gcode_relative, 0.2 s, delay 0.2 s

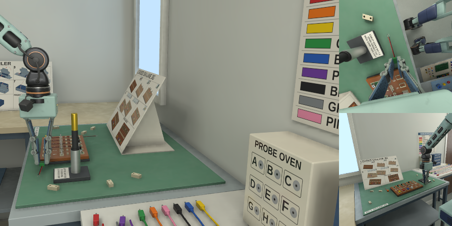R 350 1 49, 1 0 -100, -100 9 -1, 13. Base. Camera 396 -974 374, 33 92 -20, 94 -33 3

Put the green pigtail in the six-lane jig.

G91 G1 X1.0 Y16.6 Z11.8 A0.0 B0.0 C17.7 S5.5
